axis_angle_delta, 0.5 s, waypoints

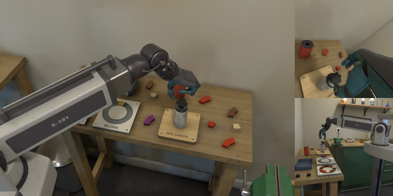R 383 -532 187, 0 0 -100, 32 -95 -1, 55, tips 15 12 122, 23 83 123, 6 83 123, -8 32 79, -18 32 70. Base. Camera -318 -426 883, 70 2 -71, 0 -100 -2

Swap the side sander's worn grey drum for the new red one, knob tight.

position: -0.1 -0.1 -0.9; rotation: 0.04 -0.59 -0.81 0.4; gripper: 5.6; thumb: 0.0 0.1 0.0; index: 0.0 -0.2 0.0; middle: 0.0 -0.1 0.0; ring: 0.0 -0.1 0.0; little: 0.1 0.0 0.0
base: 0.0 0.0 0.0
